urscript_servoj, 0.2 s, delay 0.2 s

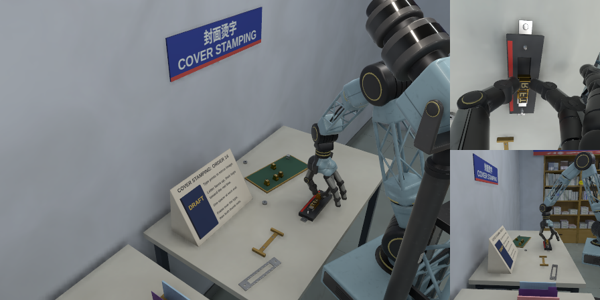R joints -26 15 -36 130 13 43 138, 498 -45 64, -8 2 -100, -92 -38 7, 13, tips 0 -20 176, 30 95 176, 0 16 178, -30 95 176. Torso joints 404. Base. Camera -398 897 1067, 74 -41 -53, -49 -87 -2
servoj([-0.4507, 0.2639, -0.6223, 2.2736, 0.2319, 0.7526, 2.4090])
rq_move(234)
set_thumb([0.000, -0.020, 0.176])
set_index([0.030, 0.095, 0.176])
set_middle([0.000, 0.016, 0.178])
set_ring([-0.030, 0.095, 0.176])
set_torso([0.404])
set_base([0.000, 0.000, 0.0000])

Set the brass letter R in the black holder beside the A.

servoj([-0.4734, 0.2832, -0.6496, 2.2780, 0.2598, 0.7425, 2.3823])
rq_move(255)
set_thumb([0.000, -0.012, 0.172])
set_middle([0.000, 0.003, 0.172])
